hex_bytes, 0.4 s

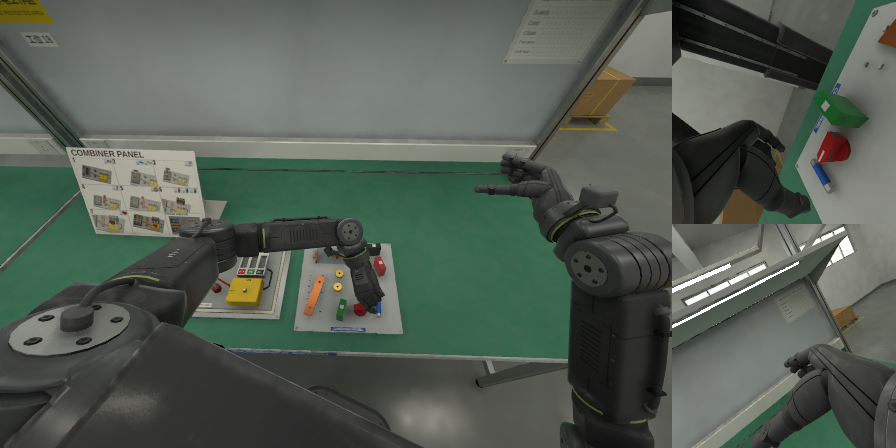R 279 267 335, -65 26 71, 72 -9 69, 81, tips 13 -10 103, 18 89 104, 3 90 105, -11 90 102, -24 88 86. L 98 614 254, 51 86 -2, 4 0 100, 41, tips 13 -2 105, 13 -75 106, 5 -37 62, -8 -33 55, -18 -33 50. Base. Camera 1549, 0 77 64, 100 0 0

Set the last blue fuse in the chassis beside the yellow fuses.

7FE8027FB8008008000008008008008008008008008008008008008008008008007F47EA9278437CE8547DA800800800800800800800800800800800800800800800800800800
